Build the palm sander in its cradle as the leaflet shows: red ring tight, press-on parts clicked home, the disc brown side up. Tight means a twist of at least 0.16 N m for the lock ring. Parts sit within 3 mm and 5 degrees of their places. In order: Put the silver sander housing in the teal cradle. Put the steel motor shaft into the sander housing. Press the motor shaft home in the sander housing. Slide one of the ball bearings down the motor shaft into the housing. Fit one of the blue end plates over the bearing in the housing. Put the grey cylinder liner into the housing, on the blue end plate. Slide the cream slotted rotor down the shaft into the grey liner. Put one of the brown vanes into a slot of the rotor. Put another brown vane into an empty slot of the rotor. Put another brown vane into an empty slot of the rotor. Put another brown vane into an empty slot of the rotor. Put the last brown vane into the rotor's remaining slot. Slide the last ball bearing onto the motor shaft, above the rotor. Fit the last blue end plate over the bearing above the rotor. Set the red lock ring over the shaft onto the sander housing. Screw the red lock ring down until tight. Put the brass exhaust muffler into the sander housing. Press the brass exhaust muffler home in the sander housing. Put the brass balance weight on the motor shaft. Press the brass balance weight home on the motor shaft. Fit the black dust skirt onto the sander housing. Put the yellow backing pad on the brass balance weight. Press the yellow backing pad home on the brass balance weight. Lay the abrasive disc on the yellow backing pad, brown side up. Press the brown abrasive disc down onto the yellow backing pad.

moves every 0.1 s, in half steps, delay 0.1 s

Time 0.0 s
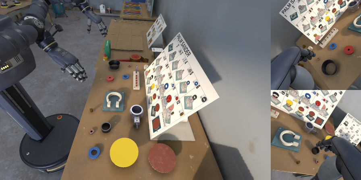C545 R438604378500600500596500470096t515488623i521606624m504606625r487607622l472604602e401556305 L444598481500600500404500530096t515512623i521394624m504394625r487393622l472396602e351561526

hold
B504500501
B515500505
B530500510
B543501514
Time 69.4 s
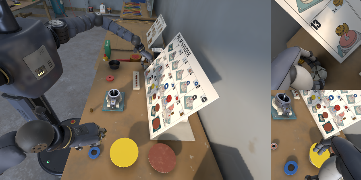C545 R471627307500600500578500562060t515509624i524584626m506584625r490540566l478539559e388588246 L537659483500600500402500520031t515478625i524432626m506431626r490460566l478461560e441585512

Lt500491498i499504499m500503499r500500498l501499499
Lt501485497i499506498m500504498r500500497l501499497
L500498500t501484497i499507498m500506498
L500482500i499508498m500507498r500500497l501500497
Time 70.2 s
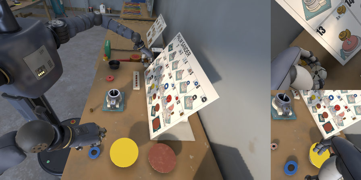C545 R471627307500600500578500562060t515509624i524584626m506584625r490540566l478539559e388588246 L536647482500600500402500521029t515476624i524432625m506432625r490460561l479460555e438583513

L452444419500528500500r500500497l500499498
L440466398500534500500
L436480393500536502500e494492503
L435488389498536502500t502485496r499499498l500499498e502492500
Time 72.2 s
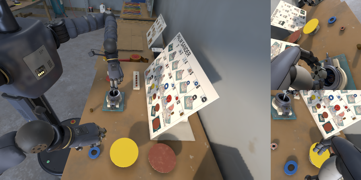C545 R471627307500600500578500562060t515509624i524584626m506584625r490540566l478539559e388587246 L482634392500600500470500595029t516476624i524432625m506432626r490457556l478459551e464577493

hold
L500502498498500498500
L500506500
L498510502498498498500
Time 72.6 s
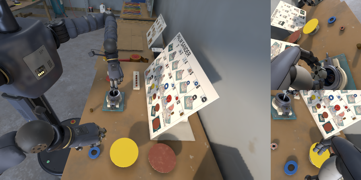C545 R471627307500600500578500562060t515509624i524584626m506584625r490540566l478539559e388587246 L482635391501600499470501595029t516476624i524432625m506432626r490457556l478459551e464578494

L500510500
L500510500500500500500
L500512500
L498520500
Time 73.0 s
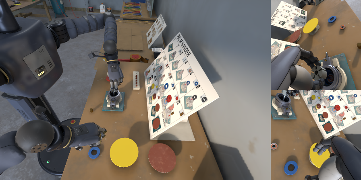C545 R471627307500600500578500562060t515509624i524584626m506584625r490540566l478539559e388587246 L482637391501600499469501595029t516476624i524432625m506432626r490457556l478459551e464579494

L500528500
L500530500
L498526500
L500514500
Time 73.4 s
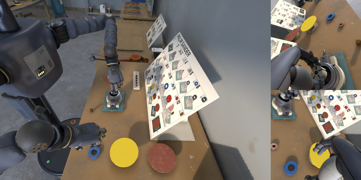C545 R471627307500600500578500562060t515509624i524584626m506584625r490540566l478539559e388587246 L482643391501600499469501595029t516476624i524432625m506432626r490457556l478459551e464582494

hold
hold
hold
Lt501493499i500504499m500504499
Lt500499500i500501500m500501500
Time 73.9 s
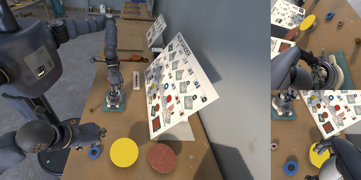C545 R471627307500600500578500562060t515509624i524584626m506584625r490540566l478539559e388587246 L482644391501600499469501595030t516477624i524432626m506432626r490457556l478459551e464582493

Lt500501500i500498500m500498500
Lt500502500i500497500m500497500
Lt500503500i500496500m500496500
Lt500506500i500493500m500493500r500501502l500501501
